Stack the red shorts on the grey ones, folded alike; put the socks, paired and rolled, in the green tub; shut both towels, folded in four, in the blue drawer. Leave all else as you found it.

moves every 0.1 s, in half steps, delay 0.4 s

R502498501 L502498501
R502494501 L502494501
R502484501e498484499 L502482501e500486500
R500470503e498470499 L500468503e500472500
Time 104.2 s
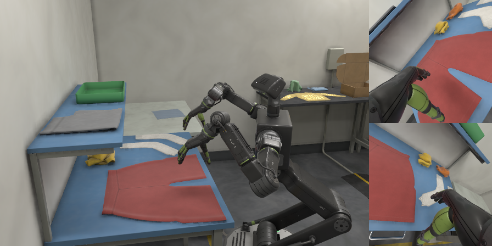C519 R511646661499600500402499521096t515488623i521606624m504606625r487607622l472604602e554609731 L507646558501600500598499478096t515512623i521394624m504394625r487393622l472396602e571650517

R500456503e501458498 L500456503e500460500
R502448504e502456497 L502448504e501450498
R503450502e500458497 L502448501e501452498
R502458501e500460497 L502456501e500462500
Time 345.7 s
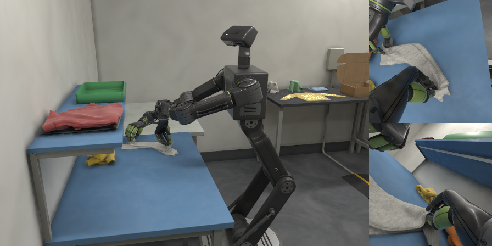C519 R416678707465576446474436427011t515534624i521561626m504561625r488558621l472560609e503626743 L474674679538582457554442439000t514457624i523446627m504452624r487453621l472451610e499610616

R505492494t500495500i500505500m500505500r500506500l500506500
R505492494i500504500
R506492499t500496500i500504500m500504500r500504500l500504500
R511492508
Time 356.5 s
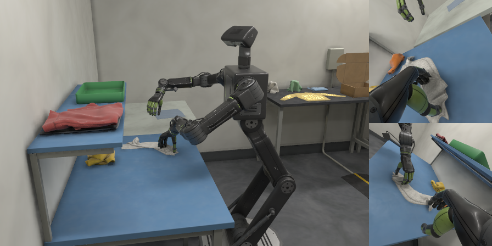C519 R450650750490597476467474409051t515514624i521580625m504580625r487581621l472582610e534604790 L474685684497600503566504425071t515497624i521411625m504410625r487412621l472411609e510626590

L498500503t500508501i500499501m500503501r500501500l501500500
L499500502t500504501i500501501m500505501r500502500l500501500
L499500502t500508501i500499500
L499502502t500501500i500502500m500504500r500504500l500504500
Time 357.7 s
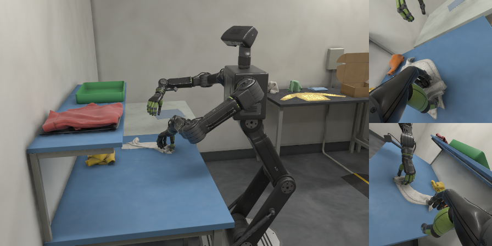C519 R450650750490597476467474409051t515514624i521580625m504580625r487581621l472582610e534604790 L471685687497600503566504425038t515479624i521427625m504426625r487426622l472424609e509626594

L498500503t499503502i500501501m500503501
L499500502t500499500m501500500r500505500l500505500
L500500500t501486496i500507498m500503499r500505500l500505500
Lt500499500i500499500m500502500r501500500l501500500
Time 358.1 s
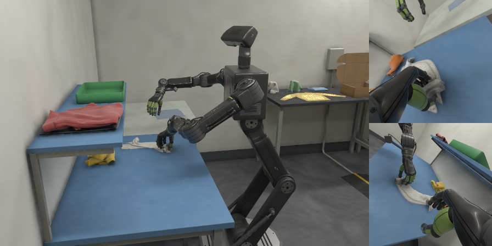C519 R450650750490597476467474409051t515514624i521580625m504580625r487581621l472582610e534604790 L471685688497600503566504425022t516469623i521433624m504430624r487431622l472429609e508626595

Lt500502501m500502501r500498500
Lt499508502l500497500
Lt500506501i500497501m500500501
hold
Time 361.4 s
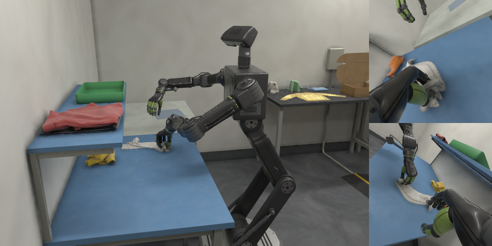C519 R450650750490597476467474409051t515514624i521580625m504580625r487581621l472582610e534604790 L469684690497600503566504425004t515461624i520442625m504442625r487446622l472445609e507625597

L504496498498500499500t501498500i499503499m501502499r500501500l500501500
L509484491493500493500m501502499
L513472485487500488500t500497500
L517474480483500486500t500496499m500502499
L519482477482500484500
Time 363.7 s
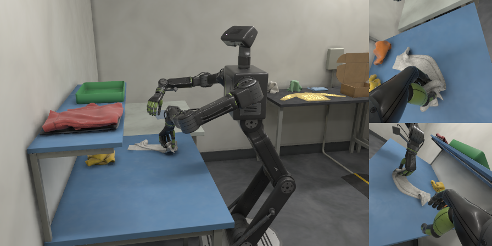C519 R450650750490597476467474409051t515514624i521580625m504580625r487581621l472582610e535604790 L478678676522594476563467430005t515463625i521444626m504444625r487443622l472441609e502615597

L521500468477502481500
L518500471475500480500i500504498
L517500473476500478500t500492497
L516502474476500478500m500503500
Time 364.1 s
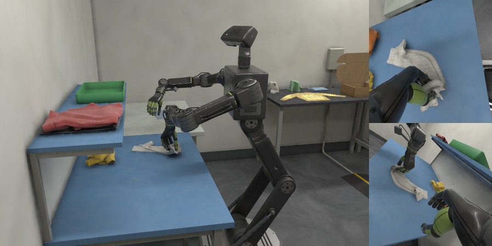C519 R450650750490597476467474409051t515514624i521580625m504580625r487581621l472582610e535604790 L483678667534586462557449436004t515463625i521443626m504443625r487443622l472441609e501613597

L512504479475500477500
L505504489474500478500
L499506502474500478500i499505499
L491512513475500477500t500492498
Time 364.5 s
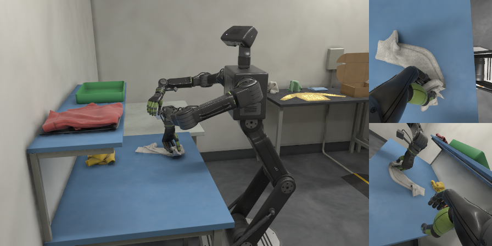C519 R450650750490597476467474409051t515514624i521580625m504580625r487581621l472582610e535604790 L487678662545573449549432445004t515463625i521444625m504444625r487443622l472441609e500612601

L487514518478500479500
L493508513488500489500m501502498
hold
L502498494
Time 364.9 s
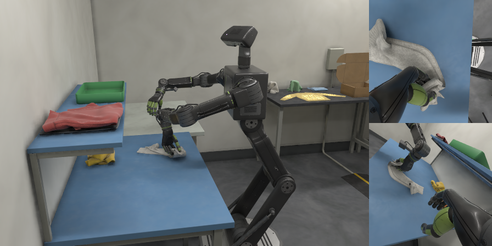C519 R450650750490597476467474409051t515514624i521580625m504580625r487581621l472582610e535604790 L488679659558550436534414462003t515462624i521444625m504444626r487443622l472441609e500613613

hold
Lm500502499
hold
hold
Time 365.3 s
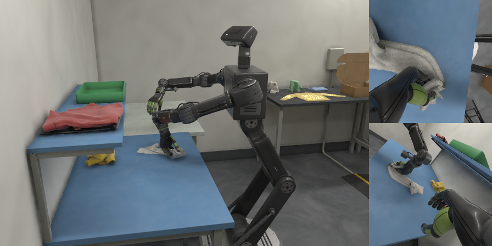C519 R450650750490597476467474409051t515514624i521580625m504580625r487581621l472582610e535604790 L486680662561541432527409469003t515462624i521444625m505444625r487443622l472441609e502614627

hold
hold
Lm499502500
hold
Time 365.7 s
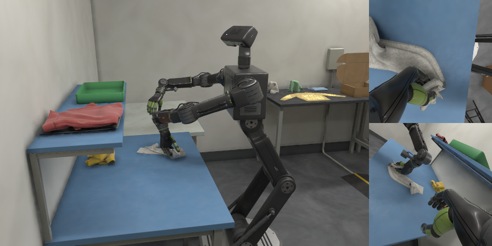C519 R450650750490597476467474409051t515514624i521580625m504580625r487581621l472582610e535604790 L486680661561541432527409469003t515462624i521444625m505444625r487443622l472441609e502614626

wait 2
Lm500501499
hold
L503498500t501495498i500502499m501498499r500497500l500498500
L500498503t501496498i500501499m501497499
L499498504505500506500t501499498i500498499m501494499r500495500l500495500
L499496504516502516500t501501498i500497499m500493499e489488460
L499492502525500523500t501505498i500494499m500490499r500495500l500494500
L499490502530500524500t501506499i500494500m500491500
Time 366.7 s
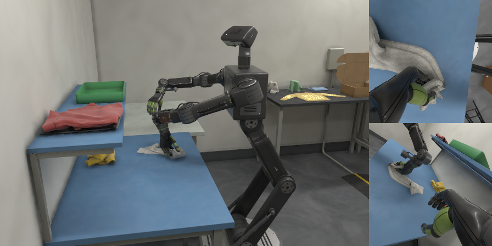C519 R450650750490597476467474409051t515514624i521580625m504580625r487581621l472582610e535604790 L486680662561541432527409469004t515462624i521444625m504444625r487442622l472440609e502614626

L499488502530500524500t500509501i500492501m500490501r500495500l500495500e499504433
L499490504528500525500t499507502i500495501m500493501r500496500
L496492505527498524500t499508502i500494501m500496501r500494500l500495500
L496494505527498524500m500500501
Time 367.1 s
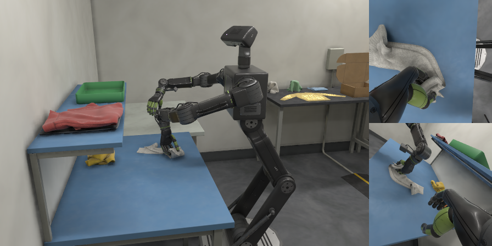C519 R450650750490597476467474409051t515514624i521580625m504580625r487581621l472582610e534604790 L485680663554557438538418457012t516465622i521439624m504436623r487437622l472435610e500612618

L498496503528500525500t500506501i500495500m500499501r500495500l500494500
L498498503528500525500
L498498503526500522500t500506500i500495500m500496500r500495500l501494500
L498498503522500518500
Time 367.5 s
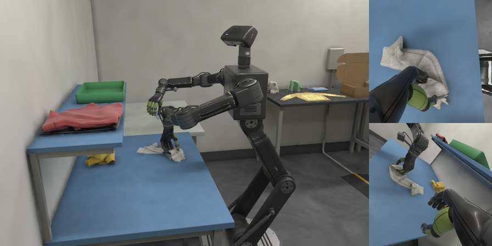C519 R450650750490597476467474409051t515514624i521580625m504580625r487581621l472582610e535604790 L484679665542578453552437442029t515474624i521432625m504428625r487431622l472430610e500612603

L495500504518500516500t500506500i500494500m500495500r500494500l500495500
L495500506513500512500i500496500m500496500
L495498506510500510500t500506500i500494500m500494500r500494500l500495500
L495498506509500509500t500504500m500496500
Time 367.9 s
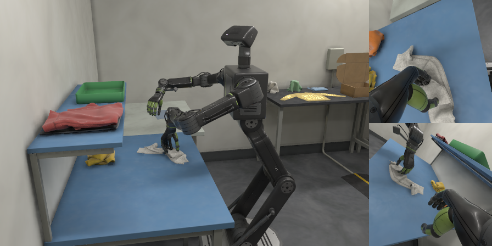C519 R450650750490597476467474409051t515514624i521580625m504580625r487581621l472582610e535604790 L482679667526592471561461431039t515480625i521426625m504426625r487426622l472423610e503615592

L495500504508500506500t500505500i500495500m500495500r500495500l500495500
L495500504508500506500t500504500l500496500
L496500505507500507500i500497500m500497500r500497500
L498500506505500506500
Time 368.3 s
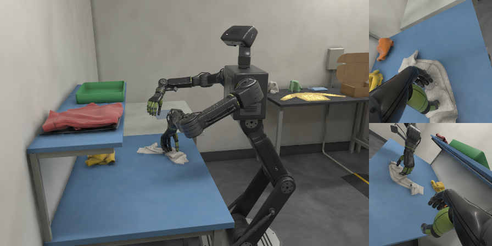C519 R450650750490597476467474409051t515514624i521580625m504580625r487581621l472582610e534604790 L480680669518596480564473428050t515486625i521420626m504420625r487420622l472418610e506617587

L498500503505500504500
hold
hold
hold
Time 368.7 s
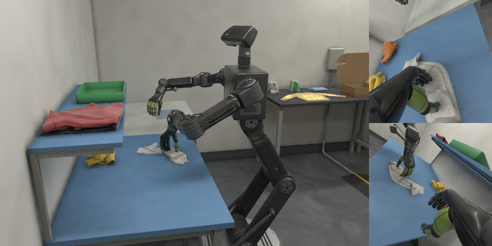C519 R450650750490597476467474409051t515514624i521580625m504580625r487581621l472582610e534604790 L479680671513598485565480427059t515490625i521416626m504416625r487416622l472413610e507618586

hold
L511474488507502507500
L518454476517504514500
L523460465522504518500
L529476457525506520500e547502421
L535484449525508520500
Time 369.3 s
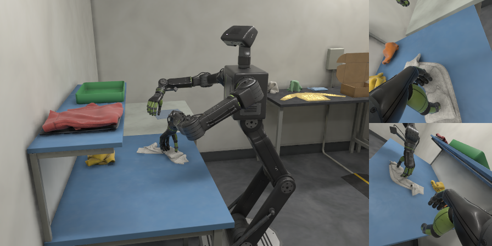C519 R450650750490597476467474409051t515514624i521580625m504580625r487581621l472582610e534604790 L478680671512598487565482426059t515490625i521416626m504416625r487415622l472413610e507619585

L537490443526508519500
L537494445528506520500
L537498448526506522500
L538504451526506519500
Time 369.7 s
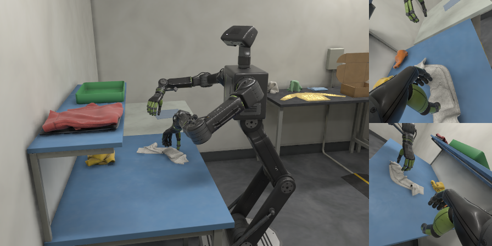C519 R450650750490597476467474409051t515514624i521580625m504580625r487581621l472582610e535604790 L482673665499600501564502423060t515490625i521416626m504416625r487415622l472413610e515618570

L538510454526508519500
L535514461528508520500
L529518469529508518500
L517524480527506517500
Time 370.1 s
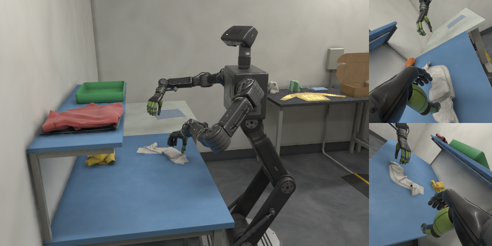C519 R450650750490597476467474409051t515514624i521580625m504580625r487581621l472582610e534604790 L489671654484596521557527423060t515490625i521416626m504416625r487415622l472413610e533620552

L508528489524502518500
L504518495516500512500
L501506498
hold
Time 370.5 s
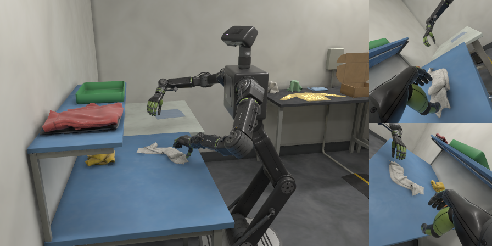C519 R450650750490597476467474409051t515514624i521580625m504580625r487581621l472582610e534604790 L496674647473587542547550427060t515490625i521416626m504416625r487415622l472413610e553622544

hold
L501502498
L504506498
hold
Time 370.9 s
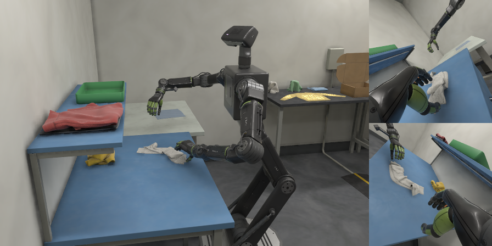C519 R450650750490597476467474409051t515514624i521580625m504580625r487581621l472582610e534604790 L497677646467578552542562434060t515490625i521416626m504416625r487415622l472413610e563629546

L503500500
hold
hold
L501500498
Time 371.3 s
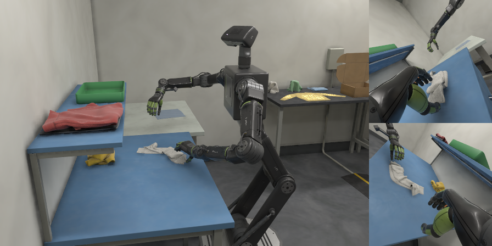C519 R450650750490597476467474409051t515514624i521580625m504580625r487581621l472582610e534604790 L497678646467579552542562434060t515490625i521416626m504416625r487415622l472413610e563630546

L501502498
hold
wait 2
L503500500
L503502500
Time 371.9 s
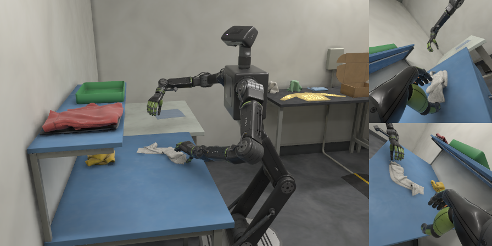C519 R450650750490597476467474409051t515514624i521580625m504580625r487581621l472582610e534604790 L497679646467579552542562434060t515490625i521416626m504416625r487415622l472413610e563630546

L501502498
hold
hold
hold
L501500498
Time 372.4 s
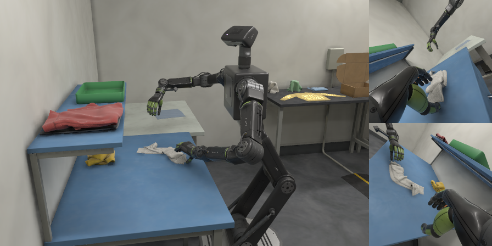C519 R450650750490597476467474409051t515514624i521580625m504580625r487581621l472582610e534604790 L497679646467579552542562434060t515490625i521416626m504416625r487415622l472413610e563630547

L501502498
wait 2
L503502500t500501500
L503504500
Lt501502500
Lt501503500
hold
Lt501504500
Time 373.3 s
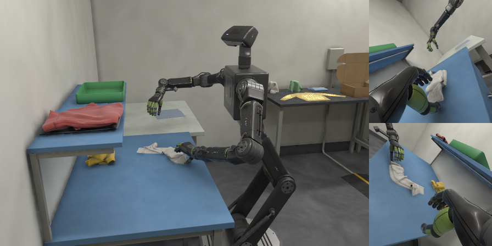C519 R450650750490597476467474409051t515514624i521580625m504580625r487581621l472582610e534604790 L497680646467579552542562433058t514489624i521416626m504416625r487415622l472413610e563631547

L500502500
L498502503t501505500
L496502509t501505500
L493504513
L491504513t501505500
L493504513
L493504513
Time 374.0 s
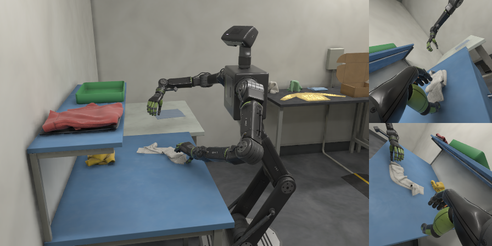C519 R450650750490597476467474409051t515514624i521580625m504580625r487581621l472582610e534604790 L497680646467579552542562433059t515489624i521416626m504416625r487415622l472413610e562631547

L493504513
L493504513t500505500
hold
L498504503
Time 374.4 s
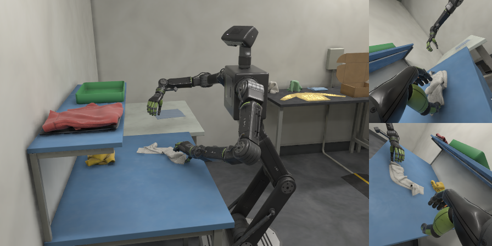C519 R450650750490597476467474409051t515514624i521580625m504580625r487581621l472582610e534605790 L495680649467579552542561433059t516490624i521416626m504416625r487415622l472413610e560632549

L500504500
Lt499505500
Lt499502500r500504500l500504500
L501506498498500499500t500491500i500505500m500503500r500506500l500506500
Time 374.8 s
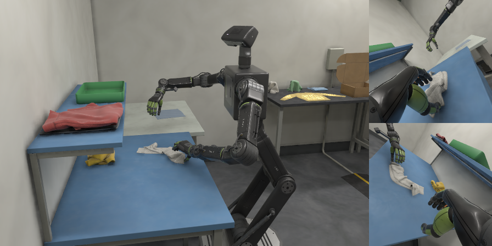C519 R450650750490597476467474409051t515514624i521580625m504580625r487581621l472582610e534605790 L494680651467579552542561433060t516490624i521416626m504416625r487415622l472413610e558633550

L501506498495498496500t501478498i499511499m500506499
L500504500495498496500t502466493i499518498m500510499r500504500l500503499
L502500501497500498500t503464489i499520496m500513498r500505500l500505500
L504500501494502498500t499511502i501498501m500503501r500503500l500502500
L504500498494500498500t498520506i501494502m500501501r500504500l500504500
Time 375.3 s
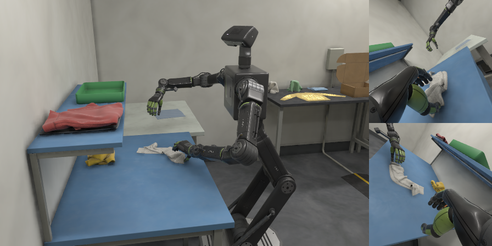C519 R450650750490597476467474409051t515514624i521580625m504580625r487581621l472582610e534605790 L494680651468580551543561433057t516489624i521416626m504416625r487418622l472417610e557633550

L503500500495500496500
L503500500495500496500t499506501i500501500m500504500r500505500l500504500
L501500498495500496500t500493499i500503500m500501500r500507500l500506500
L503502500495500496500t500496500i500505500m500504500r500505500l500504500
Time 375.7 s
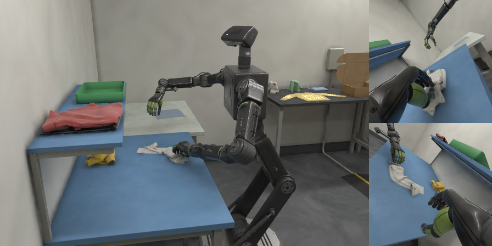C519 R450650750490597476467474409051t515514624i521580625m504580625r487581621l472582610e534604790 L494681651469582548544557431008t518455617i520436623m504428624r487423622l472422609e555632550

L503500500495500496500t500494499i500503500m500501500r500505500l500505500
L503500500494500495500t501484496i500509498m500506499r500504500l500504500
L502500501492500494500t500499500i500504500m500505500
L500500503489500492500t500500501i500504500r500504500l500504500
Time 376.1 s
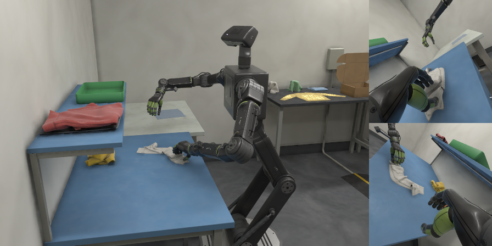C519 R450650750490597476467474409051t515514624i521580625m504580625r487581621l472582610e534604790 L494682651472585544546552428032t515476624i521429625m504429625r487429622l472426609e553630549

L500498503486500492500t499505502i500501501m500504501
L500498500487500493500t500498500i500502500m500501500r500504500l500505500
L500500500489500492500t502482494i499509497m500505498r500504500l500504500e462476505
L500500500489500492500t500495499i500503499m500502499r500505500l500505500
